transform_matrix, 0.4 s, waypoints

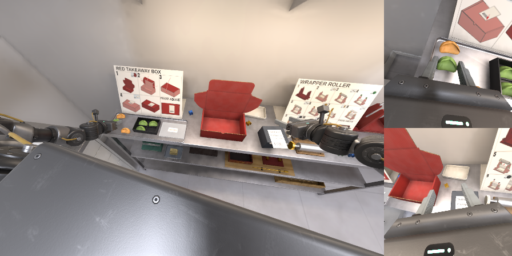R 593 -282 227, 71 40 -58, 49 -87 0, 63. L 453 635 31, 75 14 -64, 19 -98 1, 47. Base. Head 17 57. Camera 117 21 727, 52 16 -84, 30 -96 0
right matrix: 0.502 0.487 0.715 0.593 0.282 -0.873 0.398 -0.282 0.818 0.002 -0.576 0.227; gripper: 0.063
left matrix: 0.630 0.189 0.753 0.453 0.127 -0.982 0.140 0.635 0.766 0.007 -0.643 0.031; gripper: 0.047
base: 0.000 0.000 0.000
head: 0.300 0.995

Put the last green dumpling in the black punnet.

right matrix: 0.502 0.487 0.715 0.592 0.281 -0.873 0.398 -0.282 0.818 0.002 -0.575 0.227
left matrix: 0.665 0.183 0.724 0.457 0.124 -0.983 0.135 0.584 0.736 0.000 -0.677 0.073; gripper: 0.046
head: 0.301 0.994
